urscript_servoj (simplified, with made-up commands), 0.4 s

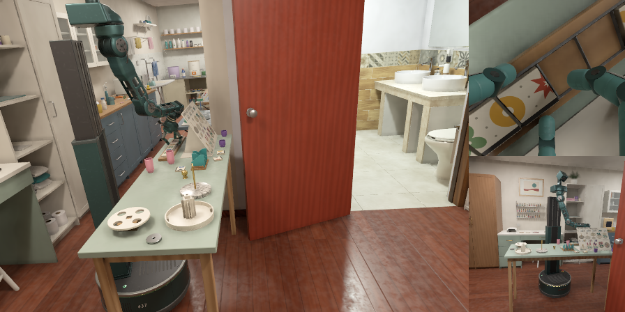R joints -48 16 70 31 -103 29, 292 355 43, 8 36 -93, 96 23 17, 60, tips 0 -42 152, 27 16 150, -36 21 152. Torso joints 824. Base. Camera 295 -1593 601, 18 92 -34, 97 -22 -7
servoj([-0.8355, 0.2850, 1.2240, 0.5352, -1.7974, 0.5027])
rq_move(152)
set_thumb([0.000, -0.042, 0.152])
set_index([0.027, 0.016, 0.150])
set_middle([-0.036, 0.021, 0.152])
set_torso([0.824])
set_base([0.000, 0.000, 0.0000])

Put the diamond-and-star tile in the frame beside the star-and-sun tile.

servoj([-0.8353, 0.2752, 1.2654, 0.5274, -1.8260, 0.5047])
rq_move(139)
set_thumb([0.000, -0.043, 0.152])
set_index([0.035, 0.021, 0.152])
set_base([0.000, 0.000, 0.0005])
